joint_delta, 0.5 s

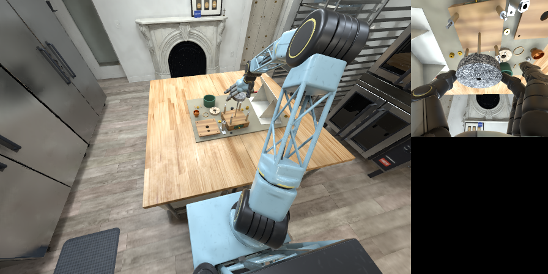R joints 36 34 20 94 -10 28 -96, 836 -263 1198, 44 -5 -90, 12 99 1, 93, tips 0 -60 176, 30 95 176, 0 56 178, -30 103 174. Torso joints 647. Base. Camera 15 186 1793, 62 -14 -77, -22 -98 0

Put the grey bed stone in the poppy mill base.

R500511496510496480500485t500533496i500500500m500451489r500506497 B500500500
